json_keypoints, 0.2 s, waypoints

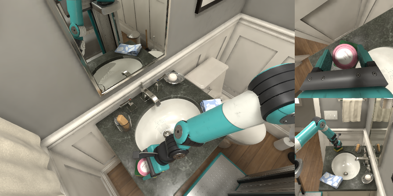R 582 402 940, 23 60 -76, 93 -36 0, 70. Camera 485 437 1567, 46 -34 -82, -65 -76 -4
{"arm": {"points": [553.9, 330.1, 1031.8, 539.8, 418.5, 940.1, 623.9, 386.1, 940.1]}}

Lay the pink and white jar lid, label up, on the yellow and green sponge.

{"arm": {"points": [553.6, 330.0, 1014.9, 544.0, 416.6, 923.2, 619.1, 387.7, 923.3]}}
